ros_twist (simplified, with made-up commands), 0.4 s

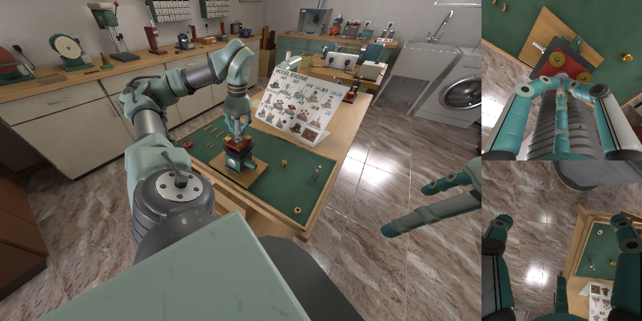R 384 -3 292, 0 0 -100, 0 100 0, 142, tips 0 -82 147, 71 41 147, -71 41 147. L 318 501 190, 2 3 -100, 100 -6 2, 6, tips 0 10 146, 11 -5 146, -10 -6 145. Base. Head 59 45. Camera 68 73 538, 37 61 -71, 85 -52 0

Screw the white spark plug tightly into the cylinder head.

right_twist: {linear: {x: 0.000, y: 0.000, z: 0.000}, angular: {x: 0.00, y: 0.00, z: 0.00}}
right_gripper: {position: 0.142}
right_thumb: {thumb_x: 0.000, thumb_y: 0.000, thumb_z: 0.000}
right_index: {index_x: 0.000, index_y: 0.000, index_z: 0.000}
right_middle: {middle_x: 0.000, middle_y: 0.000, middle_z: 0.000}
left_twist: {linear: {x: 0.000, y: -0.003, z: 0.000}, angular: {x: 0.02, y: 0.06, z: -2.01}}
left_gripper: {position: 0.000}
left_thumb: {thumb_x: 0.000, thumb_y: 0.000, thumb_z: 0.000}
left_index: {index_x: 0.000, index_y: 0.000, index_z: 0.000}
left_middle: {middle_x: 0.000, middle_y: 0.000, middle_z: 0.000}
cmd_vel: {linear: {x: 0.000, y: 0.000}, angular: {z: 0.000}}
head: {pan: 0.00, tilt: 0.00}
